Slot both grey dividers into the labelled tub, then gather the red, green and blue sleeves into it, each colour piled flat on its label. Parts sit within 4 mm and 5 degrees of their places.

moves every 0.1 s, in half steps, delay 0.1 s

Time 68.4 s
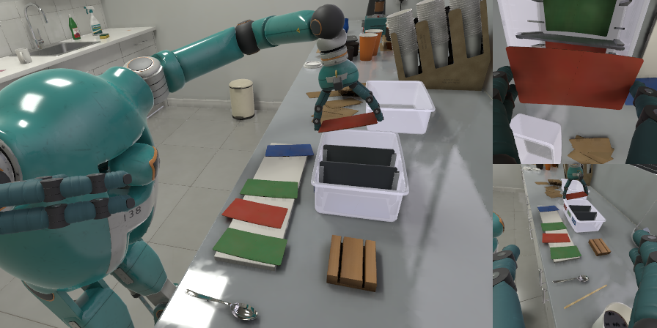C530 R452543324565530570576475440126t500425646i512574647m488574647e387596280 L558582437524597492408525529126t500573645i512424646m488425646e505540500

L523506497503498508500
hold
hold
hold
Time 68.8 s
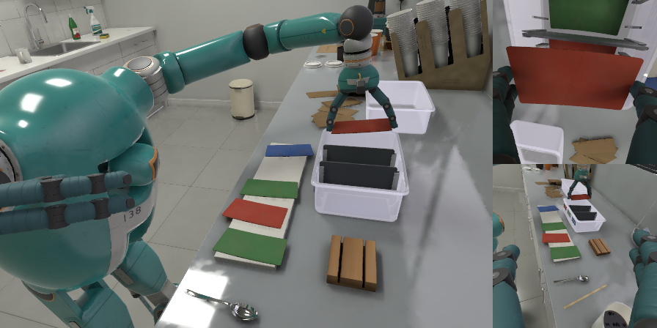C530 R452543324565530570576475440126t500425646i512574647m488574647e387596280 L567584435513599495405514528126t500573645i512424646m488425646e509541492

L502514500500498500500
L504530502498496500500
L502550502
L502560502
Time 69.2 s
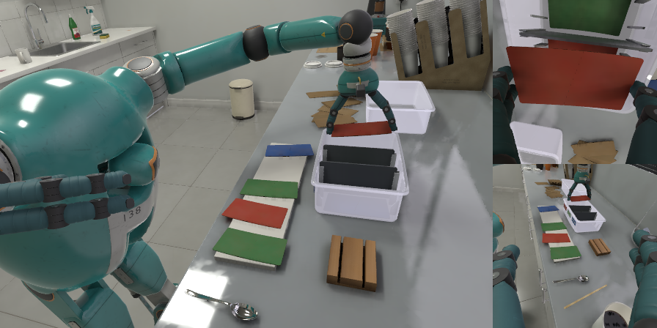C530 R452543324565530570576475440126t500425646i512574647m488574647e387596280 L567586435513599495405514527126t500573645i512424646m488425646e509543492

L500564500e501520506
L500560498
L500546500
L500532500t500495502i500505502m500504502
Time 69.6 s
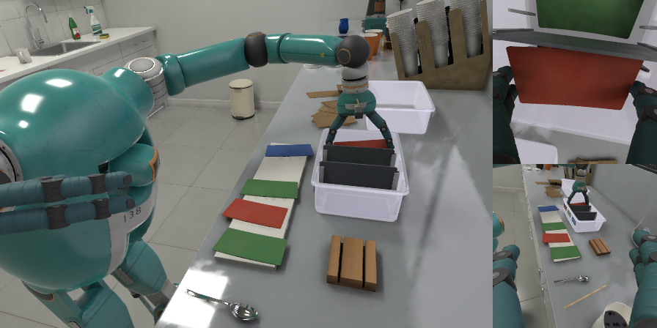C530 R452544324565530570576475440126t500425646i512574647m488574647e387596279 L567599436513599495405514526126t500573645i512424646m488425646e509547494

L500518500t500498501i500502501m500501501
Lt500501500i500499500m500499500
Lt500502500i500498499m500498499
Lt500503499i500497498m500497498
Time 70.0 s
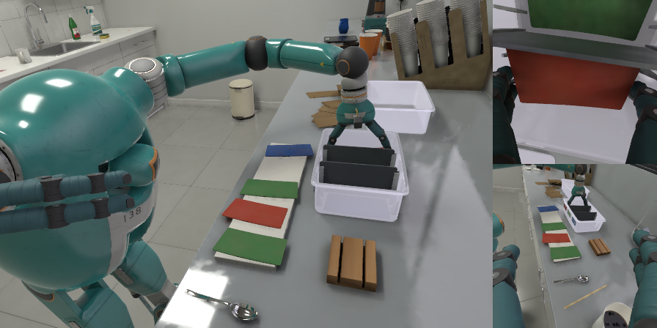C530 R452543324565530570576475440126t500425646i512574647m488574647e387596279 L567605435513599495405514526126t500574645i512423646m488424646e509549494

hold
Lt500502499i500500499m500499499
Li500501500
Li500501501
hold
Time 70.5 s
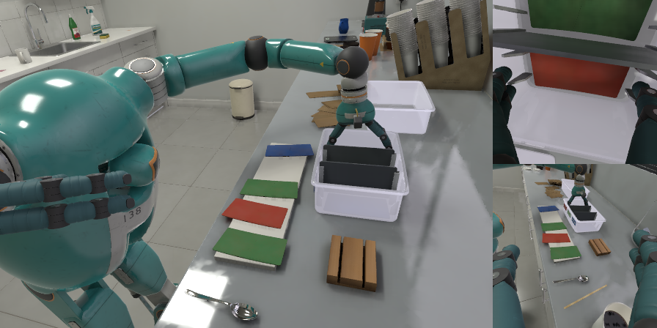C530 R452543324565530570576475440126t500425646i512574647m488574647e387596279 L567605435513599495405514526126t500577644i512422644m488422644e509549494

hold
Lt500498501i500501500
Lt500494503i500504502m500503502
Lt500491504i500506502m500505502
hold
L500490500t500502499i500501500m500501500
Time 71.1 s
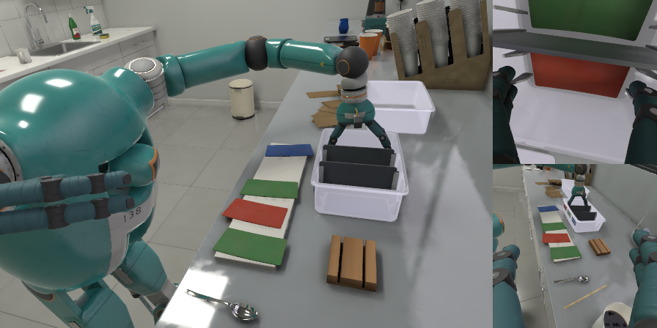C530 R452543324565530570576475440126t500425646i512574647m488574647e387596279 L567605436513599495405514526126t500573646i512426646m488424646e509549494

L500472500t500506497i500498499m500499500
L500446500t500505498i500497499m500499500
L500420500500500502500
L494404503498500500500t500501500
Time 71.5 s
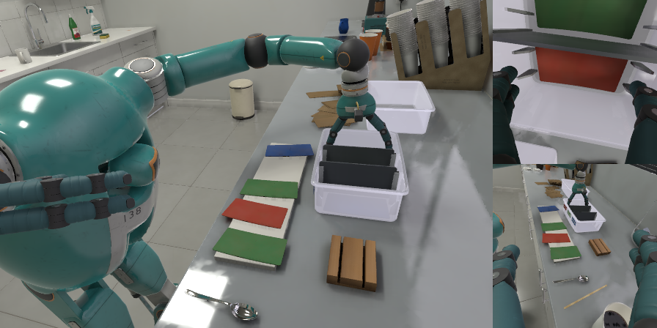C530 R452543324565530570576475440126t500425646i512574647m488574647e387596279 L567599436513599495405514526126t500575645i512427646m488425646e509547494

L483402508499500496500
L461428519497498488500t500504498i500496498m500497498
L437466535493496479500
L420496547491494477500
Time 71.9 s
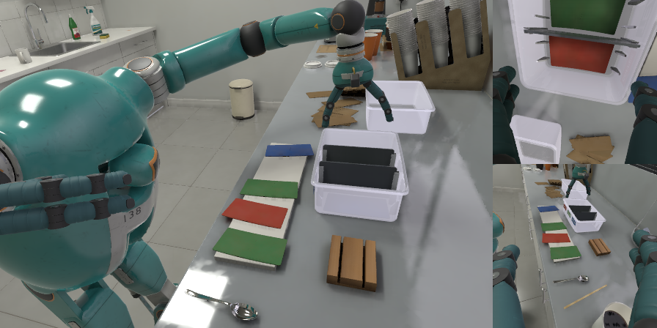C530 R452543323565529570576475440126t500425646i512574647m488574647e387596279 L563580438518598493405519526126t500576645i512425646m488425646e506539498

L409506551491494477500
L407512549494492483500m500499500
L407524551497490494500
L416532548499488506500
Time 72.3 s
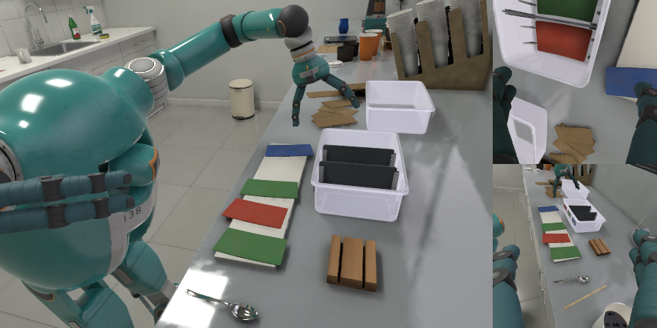C530 R452543324565529570576475440126t500425646i512574647m488574647e387596279 L544580448535593489409536519126t500579643i512422644m488422644e489536520

L426540545506486519500
L441542537509486527500
L456536529507488525500
L472524519504492519500
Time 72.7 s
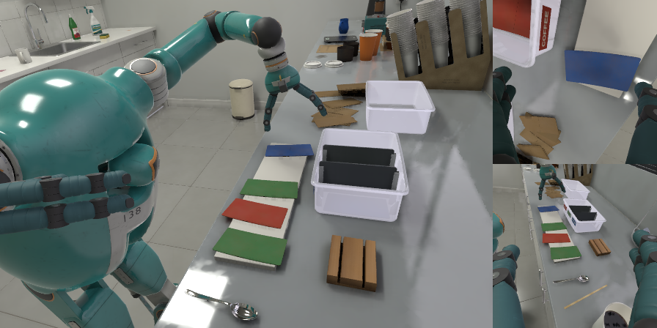C530 R452543324565529570576475440126t500425646i512574647m488574647e387596279 L528588458526597495404526511126t500580643i512422644m488422644e479534528

L485510510503496510500
hold
hold
hold
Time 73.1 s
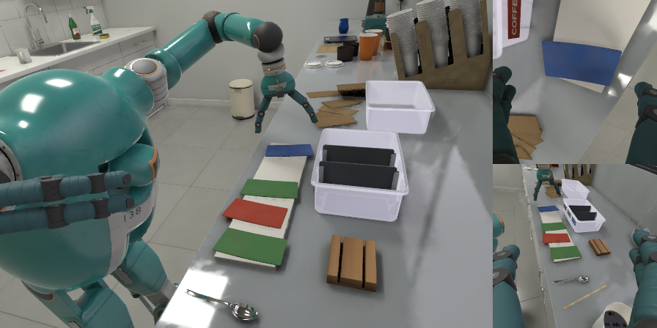C530 R452543324565530570576475440126t500425646i512574647m488574647e387596279 L524591461517598498402517508126t500580643i512422644m488422644e478534528

hold
L502518502
L504540502500502502500
L505562505501502504500e508508497
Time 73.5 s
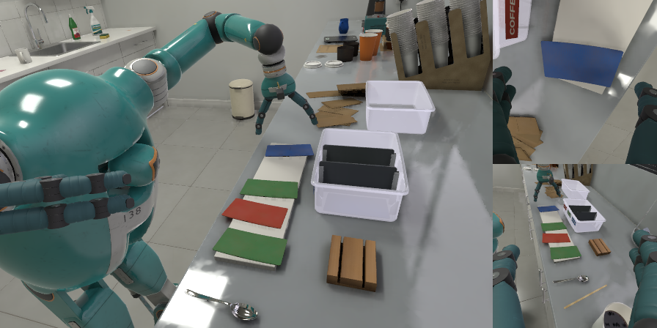C530 R452543324565530570576475440126t500425646i512574647m488574647e387596279 L524594461517599498402517508126t500580643i512422644m488422644e478535528

L505574507501502506500
L503564504
L502548502
L508524499502500502500
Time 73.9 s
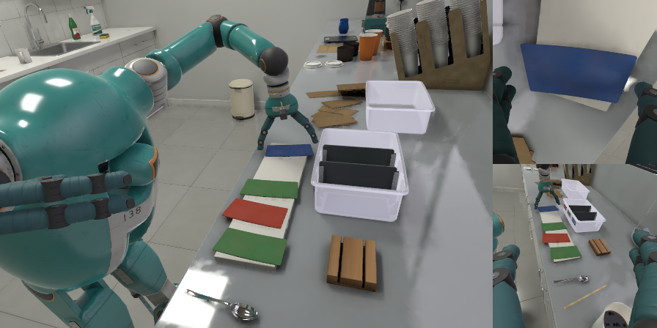C530 R452544324565530570576475440126t500425646i512574647m488574647e387596280 L525608462514599498401514509126t500579643i512422644m488422644e480537528

L512510499501500506500
L510510499502500514500
L502516500501500524500t500493502i500504502m500504502
L498510500502500518500i500505502m500505502
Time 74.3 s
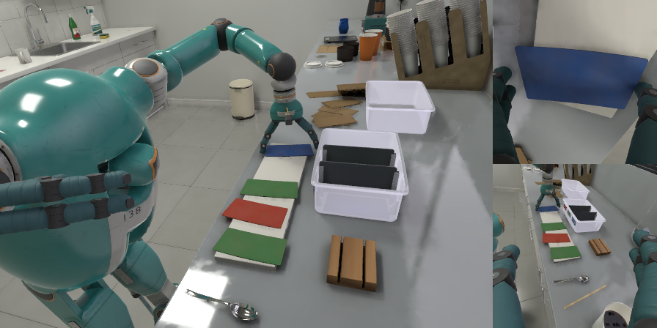C530 R452543324565530570576475440126t500425646i512574647m488574647e387596280 L526611462508600499401508509126t500579643i512422644m488422644e484540526

L496502500
L496498500t500503499i500499499m500504501
Lt500500501i500501500m500501500
Lt500495503i500503502m500502501
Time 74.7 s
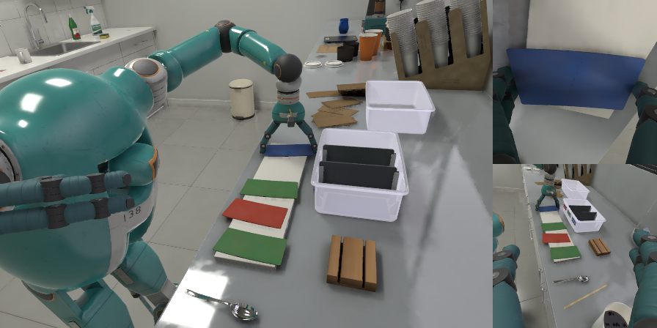C530 R452543324565530570576475440126t500425646i512574647m488574647e387596280 L526612462500600500400500509126t500576644i512424645m488426646e486541524

Lt500493503i500504502m500501501
Lt500490503i500508503m500506502
Lm500507503
L500496500i500508503
L498480498498500498500
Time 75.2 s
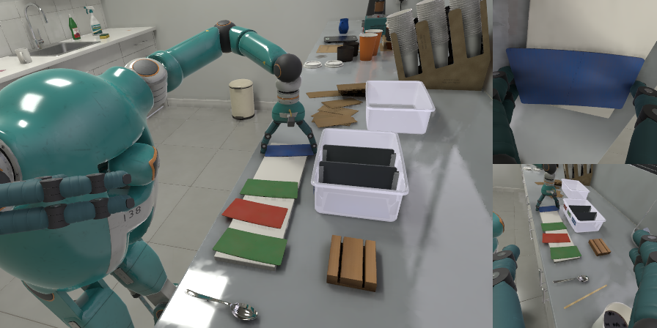C530 R452543324565530570576475440126t500425646i512574647m488574647e387596280 L525612462500600500400500509126t500574645i512425646m488426646e486541524

L495460493499502496500
L489438478496504487500
L483422462494506479500
L484414448493508475500
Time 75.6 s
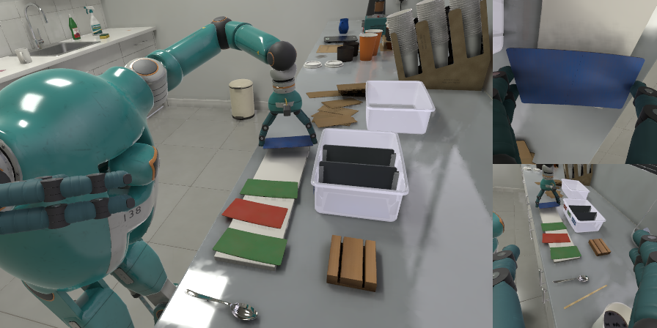C530 R452543324565530570576475440126t500425646i512574647m488574647e387596280 L524601459507600498401507511126t500574645i512425646m488426647e484539525

L494418437493508473500
L511434423493508475500e537490462
L529452413494506479500e555496448
L544464407494506481500
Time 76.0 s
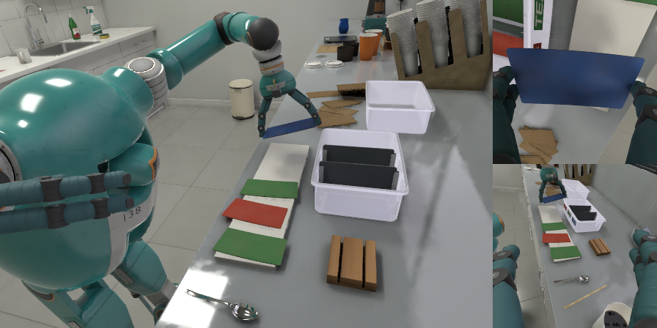C530 R452544324565530570576475440126t500425646i512574647m488574647e387596280 L525585444526596492405527516126t500574645i512425646m488426647e487535522

L550472405496506481500
L550480405498506486500
L552486406
L558496408503506504500
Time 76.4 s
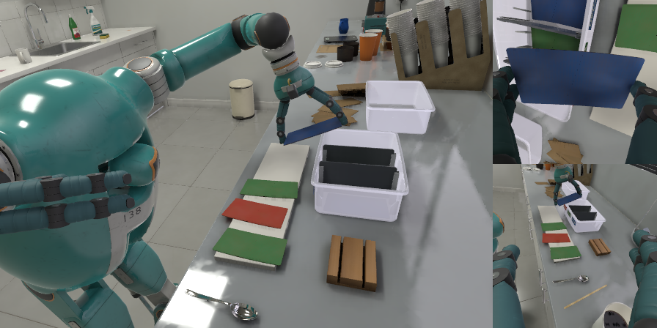C530 R452543324565530570576475440126t500425646i512574647m488574647e387596279 L535579423536593488409537519126t500574645i512425646m488426647e501536505

L561506411506508513500
L563516417509506521500
L560522423511506526500
L548520437507506523500
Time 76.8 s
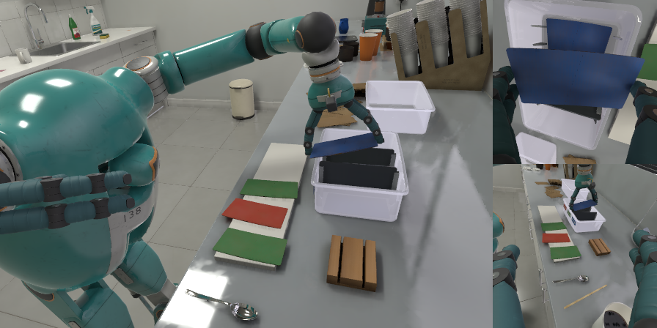C530 R452543324565530570576475440126t500425646i512574647m488574647e387596279 L547581406526596492407527524126t500574645i512425646m488426647e511539482

L531512459504504515500
L516506482503502506500
hold
hold
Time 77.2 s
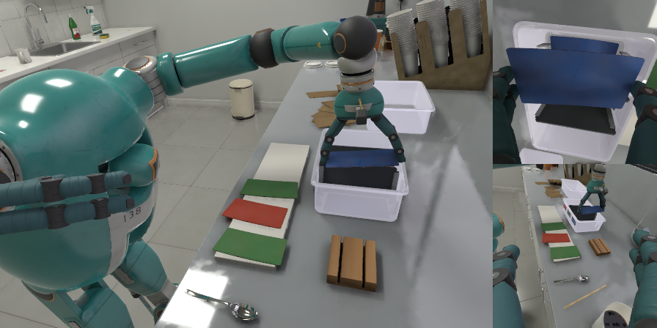C530 R452543324565530570576475440126t500425646i512574647m488574647e387596279 L554584396513599496405513528126t500574645i512425646m488426647e514541465

hold
L500514502498498500500
L498530504
L498550504
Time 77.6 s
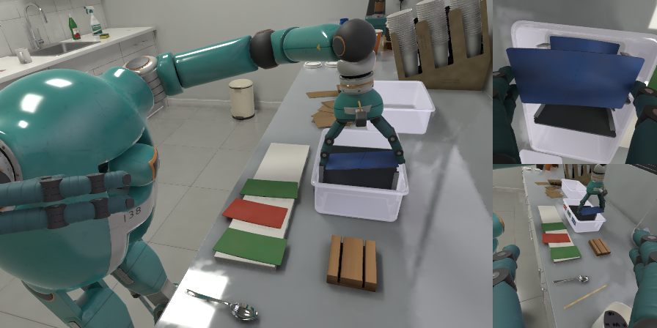C530 R452543324565529570576475440126t500425646i512574647m488574647e387596279 L554585396513599496405514528126t500574645i512425646m488426647e514541465

L500564502
L500570500
L500564500
L500550500
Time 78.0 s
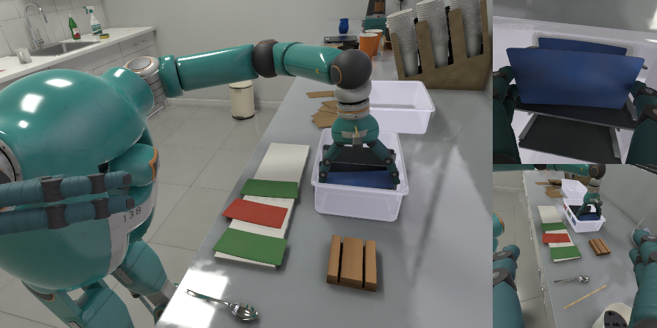C530 R452543324565530570576475440126t500425646i512574647m488574647e387596279 L554599397513599495405514527126t500574645i512425646m488426647e515547467

L500534500t500494502i500506502m500504501
L500516500t500498501i500502501m500501501
Lt500501500i500499500m500499500
L500500500t500502500i500498499m500498499
